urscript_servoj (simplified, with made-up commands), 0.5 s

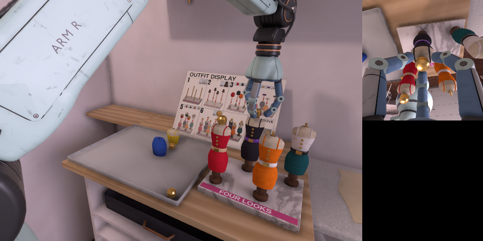R joints 43 32 69 4 75 107, 428 -392 212, -1 0 -100, -88 -48 0, 35, tips 0 -26 147, 22 13 147, -22 13 147. Torso joints 303. Base. Camera -143 -244 385, 93 11 -36, 13 -99 3
servoj([0.7523, 0.5528, 1.2084, 0.0701, 1.3155, 1.8701])
rq_move(191)
set_thumb([0.000, -0.026, 0.147])
set_index([0.022, 0.013, 0.147])
set_middle([-0.022, 0.013, 0.147])
set_torso([0.303])
set_base([0.000, 0.000, 0.0000])

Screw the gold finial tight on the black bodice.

servoj([0.7509, 0.5590, 1.1969, 0.0660, 1.3230, 0.7680])
rq_move(192)
set_middle([-0.023, 0.013, 0.147])
set_base([0.000, 0.000, -0.0001])
